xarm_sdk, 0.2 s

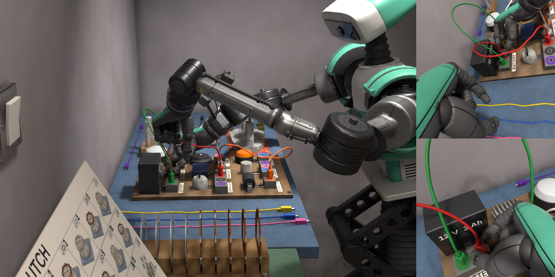R 601 38 51, 39 53 -76, 76 -64 -6, 4, tips 20 33 124, 16 61 125, 7 45 63, -10 43 56, -22 41 51. L 565 244 166, -8 -4 -100, -47 88 0, 11, tips 15 -28 124, 15 -65 125, 6 -44 74, -10 -40 66, -21 -39 59. Base. Camera 495 1531 591, 1 -96 -29, -100 0 -2
right.set_servo_cartesian([600.8, 37.8, 51.3, -175.6, -40.6, 47.0])
right.set_gripper_position(38)
right.move_thumb(20.2, 33.4, 124.2)
right.move_index(16.4, 60.6, 124.8)
right.move_middle(6.9, 44.7, 63.1)
right.move_ring(-10.3, 42.7, 56.4)
right.move_little(-22.3, 41.5, 51.1)
left.set_servo_cartesian([564.7, 243.6, 165.7, 180.0, -5.4, -151.7])
left.set_gripper_position(99)
left.move_thumb(15.4, -28.3, 124.2)
left.move_index(15.5, -65.5, 125.5)
left.move_middle(6.1, -43.6, 74.3)
left.move_ring(-9.9, -40.5, 66.1)
left.move_little(-21.2, -38.9, 59.5)
base.move(0.0, 0.0, 0.0)

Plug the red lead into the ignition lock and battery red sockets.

right.set_servo_cartesian([602.4, 39.8, 59.4, -177.5, -32.3, 46.8])
right.set_gripper_position(70)
right.move_thumb(19.2, 30.1, 124.2)
right.move_index(15.8, 62.9, 124.8)
right.move_middle(6.9, 44.2, 65.0)
right.move_ring(-10.5, 42.9, 56.9)
right.move_little(-21.6, 40.5, 52.0)
left.set_servo_cartesian([564.8, 243.9, 165.0, 180.0, -5.4, -151.7])
left.move_thumb(16.1, -28.1, 124.2)
left.move_index(15.4, -65.3, 125.4)
left.move_middle(5.7, -43.9, 74.0)
left.move_ring(-10.0, -40.6, 65.9)
left.move_little(-21.0, -38.9, 59.7)
base.move(0.0, -0.2, 0.0)
